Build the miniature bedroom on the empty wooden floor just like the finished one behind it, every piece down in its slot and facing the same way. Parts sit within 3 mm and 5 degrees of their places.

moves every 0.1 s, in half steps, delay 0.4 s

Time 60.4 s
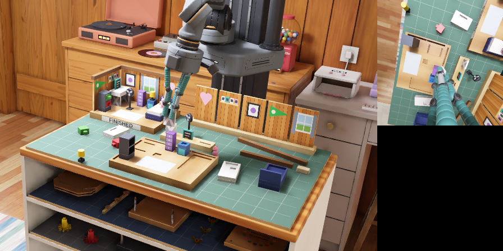C523 R491636596482598494445495583011e516520640

R486548492
R497534496
R502524500
R500512500
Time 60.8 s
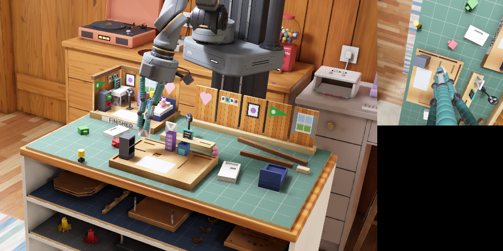C523 R478645590481597488445499584011e506527634

hold
R500500500
hold
hold
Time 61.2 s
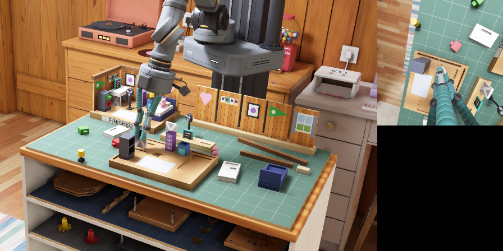C523 R477651590481597488445499584011e505530631

R502504500
R502508500500502500500
R500508500
R500506500
R498504502
hold
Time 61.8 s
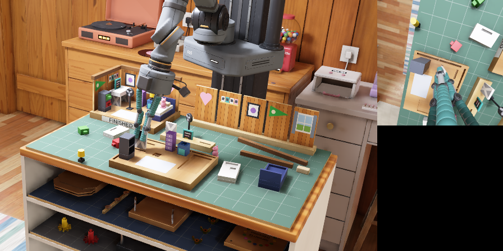C523 R478651590481597488445499584011e505531631

R499500504
hold
R498502500508500499500
R497504496514500498500
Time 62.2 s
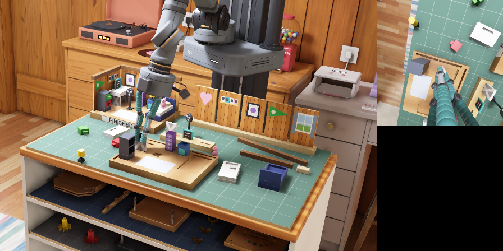C523 R477653590480597488446500584011e504531630

R497504496516500497500
R499504496516498497500
R499502496516498497500
R499504496513500496500
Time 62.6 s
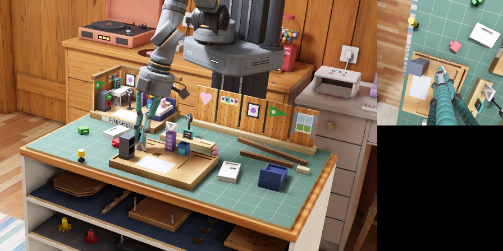C523 R477653590481598492446497584011e504533629

R501508496509500496500
R501510496506500499500
R502508498504500499500
hold
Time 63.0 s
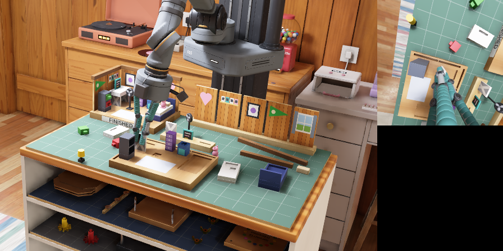C523 R477653589484599504445487583011e502538625

hold
R500502500500500500510
R500502498500500500509
hold
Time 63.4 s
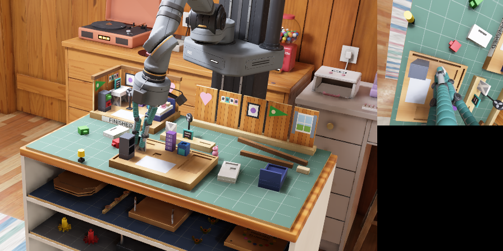C523 R477655589485598509445484582011e502541623

hold
R500498500
R500490500
R500478500
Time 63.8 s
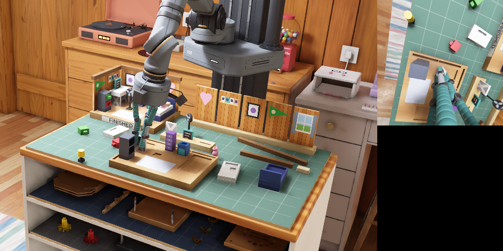C523 R477655588485598509445484582018e502541623

R500458500
R498442502500504500527
R485436509496526501500
R471442517494552501500
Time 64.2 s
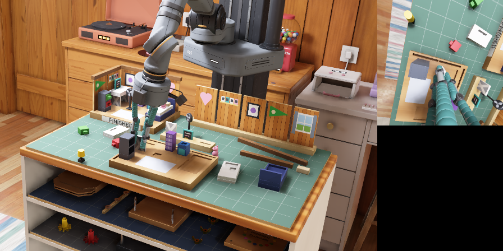C523 R477654588485598509445484582021e502540624

R459466523492572499500
R456490526490580500500
R456504526489582498500
R458508526489582496500
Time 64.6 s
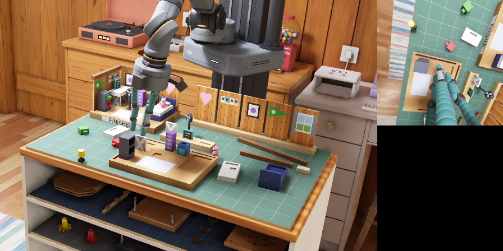C523 R475641590486599508456486589033e502533629

R458514526489582496500
R458524526489580494500
R463546521489570494500
R470564515491556495500
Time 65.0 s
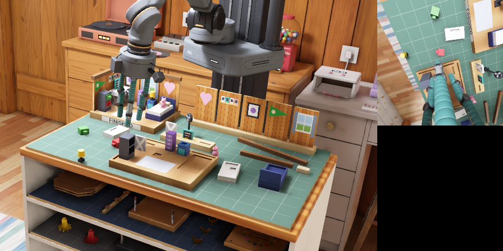C523 R466639595492599508515493599048e494532633

R481562509493532497500
R492550503496514499500
R498534500
R500524500
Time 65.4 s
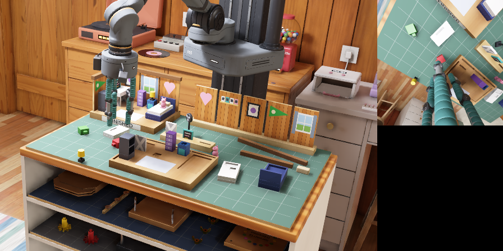C523 R457646600499600503565498576048e485537635

R500512500500500502500
hold
R500500500500500500500
hold
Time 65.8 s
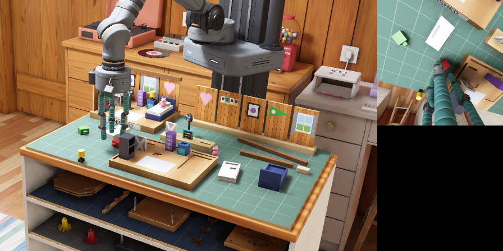C523 R456656601501600500573499569048e482541634

hold
hold
R500510500
R500522500
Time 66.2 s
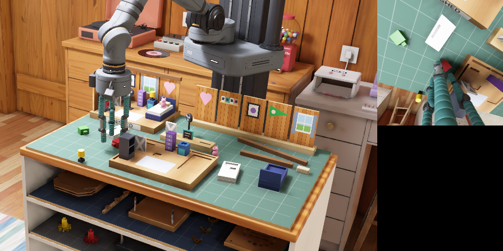C523 R456657601500600501573499568048e482541633

R500530498
R500528498500500500482
R500518500
R500506500
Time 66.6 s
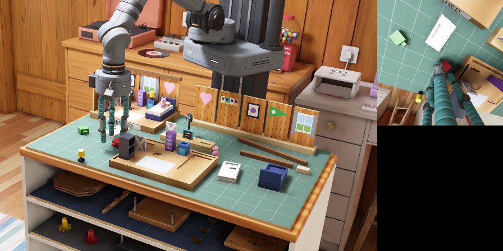C523 R456659601500600501573499568048e481543633

R500502500
hold
hold
R500498500
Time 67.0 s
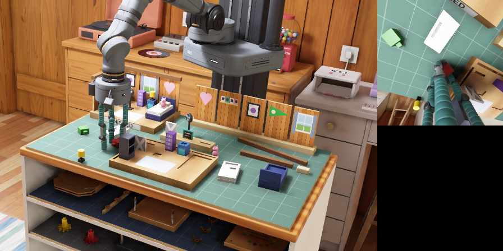C523 R456664601501600501573499568036e480546631

R500486500498500500506
R500468500
R502438500
R504416499502496500500
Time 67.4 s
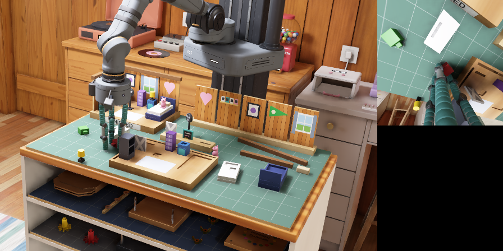C523 R456664601501600501573499568033e480546631

R509410492502480498500
R517420483500462498500
R529450468499438496500
R537480457499418496500
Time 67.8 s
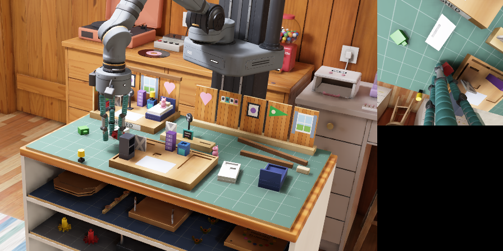C523 R456651600500600500572500569033e484538635

R540494452497410494500
R542496452495408495500
R541494454493408495500
R543494454491408495500
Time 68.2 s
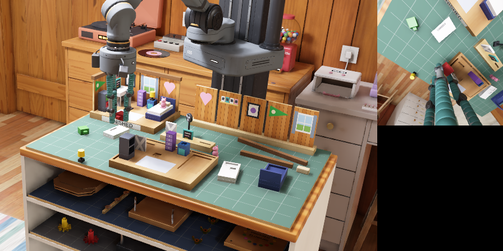C523 R461640594502600500536499593033e488533636

R541496454491408495500
R543496454491408495500
R541494454489408498500
R539500455489412498500
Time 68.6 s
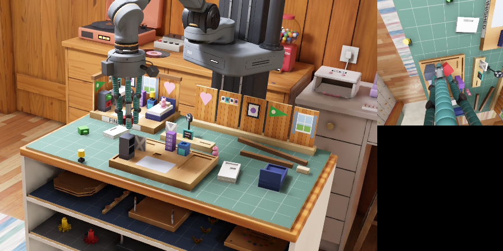C523 R470639584506600498469504595033e490536632

R532528464491430497500
R520556476493452497500
R508564486494474499500
R503556495
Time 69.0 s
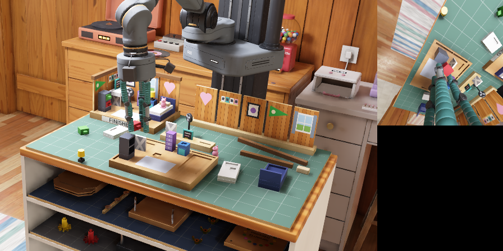C523 R479638574510599497416510553033e492541627

R502540500
R500528500
R498514500500500500500
hold
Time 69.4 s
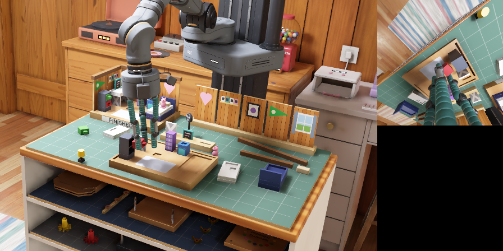C523 R482650571512599497406513532033e491548623

hold
hold
hold
R496500503500498502500
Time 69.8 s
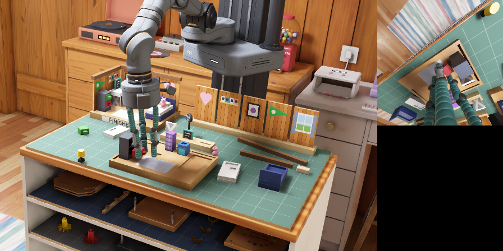C523 R482654571512599496406513532033e491550622

R493498505500496502500
R493498505
R492500503
R494500503
hold
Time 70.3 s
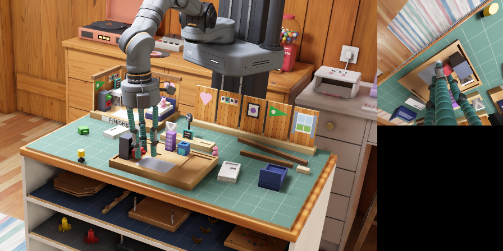C523 R482654571511599497406512531033e491550622

R498498500501504504500
R498500500503508508500
R498502498504510511500
R497504496504512511500
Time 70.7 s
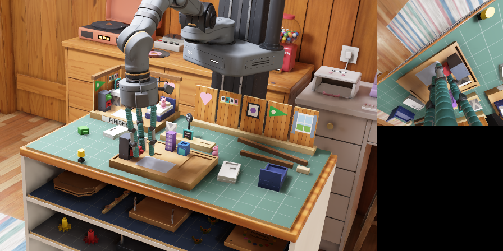C523 R480654572511599497405512530033e490550622

R496502499504510509500
R492502501503508508500
R492502501501506506500
R492502503
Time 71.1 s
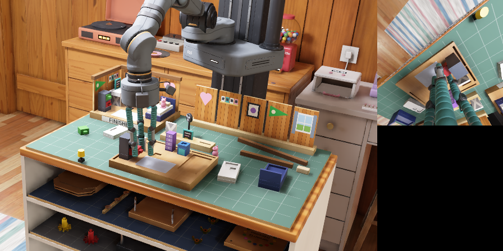C523 R480654572505600498407506536033e493549621

R492500503
R492500503
R496500501502500500500
hold
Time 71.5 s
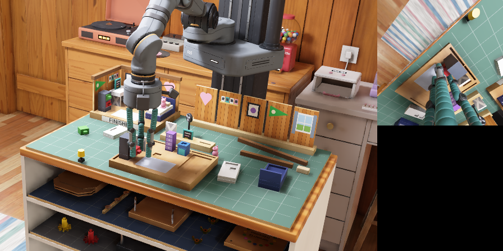C523 R478654572500600500409500541033e494550621

hold
hold
hold
hold
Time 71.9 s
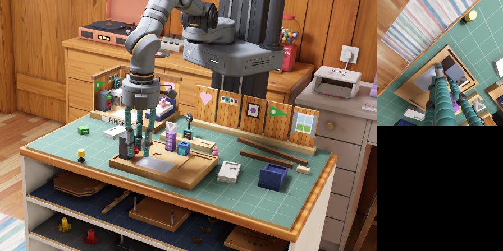C523 R477654573500600500409500541033e494550621

R500500500500500500520
hold
hold
hold
hold
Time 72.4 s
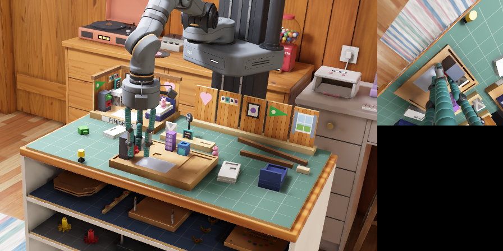C523 R477655573500600501409500541033e494550621

hold
R498500502
R491500504
R481502507500502500500
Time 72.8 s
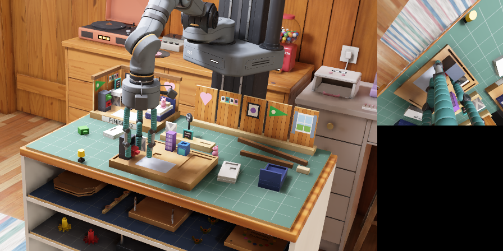C523 R477654573500600501409500541053e494550621

R473502511
R470502513
R474500513
R479500510
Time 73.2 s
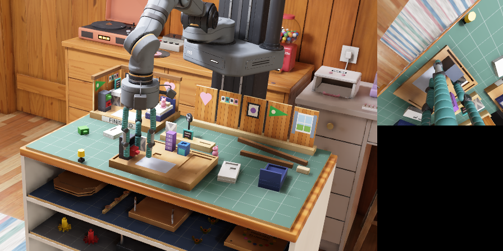C523 R475655574500600501409500542053e493550621

R485500507500502500500
R487500506
hold
hold
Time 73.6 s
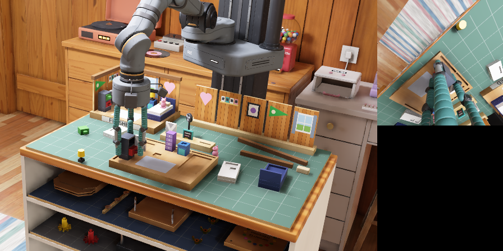C523 R470655576500600501409500542053e489550623

R504496497
R506494497
hold
hold
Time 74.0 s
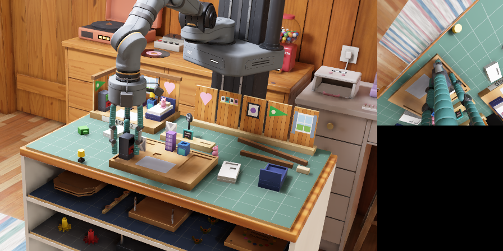C523 R468655577500600501410500543053e488550623

hold
R502488500
R502472500
R500446500
R495430505500500500495
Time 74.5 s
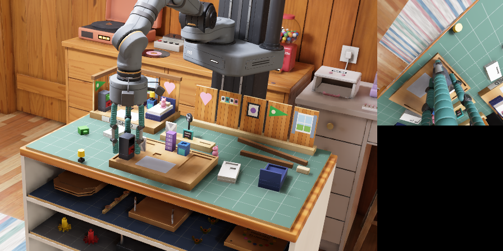C523 R469654577500600501410500543053e488549623

R477436529502510500500
R455460555502520500500
R438492572500526500500
R432516577500530500500
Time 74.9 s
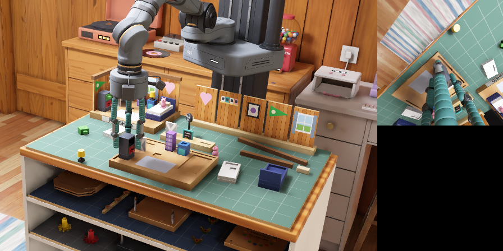C523 R469646576500600500410500543053e489544626

R432528577502530500500
R434530577502530500500
R434530577500530500500
R435530579500528500500
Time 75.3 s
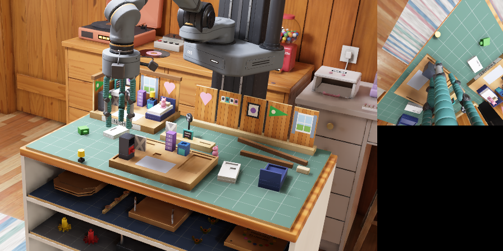C523 R459639589500600500417500556048e483537635

R438532574500526500500
R445536565500524500500
R460536548500520500500
R473534531502512502500
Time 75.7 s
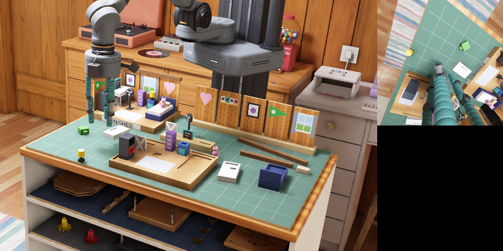C523 R444646605500600500432500573048e472536643

R485528517502506502500
R493522507
R496512503
hold
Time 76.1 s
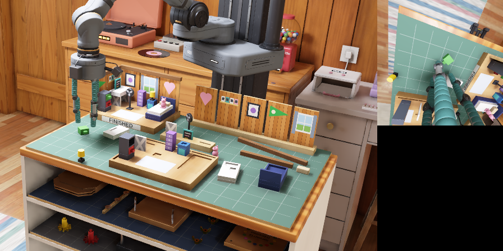C523 R434653618501600500445500584048e464539648

hold
hold
hold
R502512500
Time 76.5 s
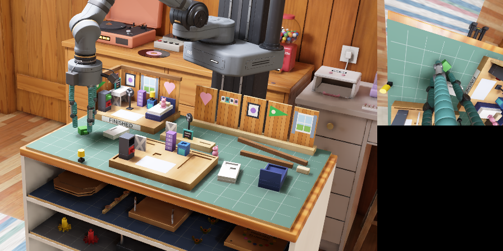C523 R432657620500600501446499584048e462541647

R504524499498500500500
R502530500
R500528500500500500481
R500516500
R500508500
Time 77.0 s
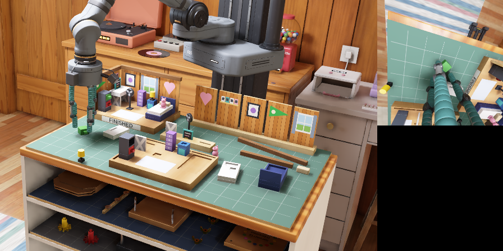C523 R432659620500600501446499584048e462542647

R500502500
hold
hold
R500498500
